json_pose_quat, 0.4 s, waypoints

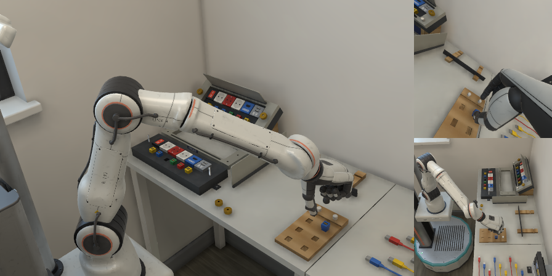R 564 -316 98, 7 1 -100, 100 -2 7, 22, tips 21 36 177, 21 96 178, 9 62 105, -14 57 94, -30 56 85. Base. Camera -303 -835 929, 57 64 -52, 71 -70 -8
{"arm": {"position": [0.564, -0.316, 0.098], "rotation": [0.022, 0.714, 0.699, 0.029], "gripper": 0.022, "thumb": [0.021, 0.036, 0.177], "index": [0.021, 0.096, 0.178], "middle": [0.009, 0.062, 0.105], "ring": [-0.014, 0.057, 0.094], "little": [-0.030, 0.056, 0.085]}, "base": [0.000, 0.000, 0.000]}

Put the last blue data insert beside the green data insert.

{"arm": {"position": [0.566, -0.335, 0.076], "rotation": [0.026, 0.713, 0.700, 0.026], "thumb": [0.022, 0.036, 0.177]}}
